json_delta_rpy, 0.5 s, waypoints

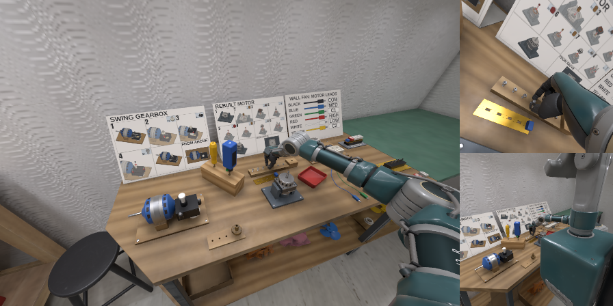R 667 -289 877, 5 1 -100, 99 16 5, 0, tips 15 36 124, 16 57 126, 6 44 72, -10 41 64, -21 39 58. Base. Head -9 36. Camera 140 -18 1362, 80 -12 -59, -16 -99 0

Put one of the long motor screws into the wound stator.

{"arm": {"position": {"x": -0.3, "y": 0.4, "z": 33.9}, "rotation": {"roll": 0.1, "pitch": 0.0, "yaw": 2.0}, "thumb": {"thumb_x": 0.0, "thumb_y": 2.5, "thumb_z": -0.8}, "index": {"index_x": -0.1, "index_y": -2.4, "index_z": -0.8}, "middle": {"middle_x": 0.0, "middle_y": 0.0, "middle_z": -0.6}, "ring": {"ring_x": -0.1, "ring_y": 0.4, "ring_z": -0.2}, "little": {"little_x": 0.3, "little_y": 0.0, "little_z": -0.1}}, "base": {"forward": 0.0, "left": -0.1, "turn_left": 0.0}}
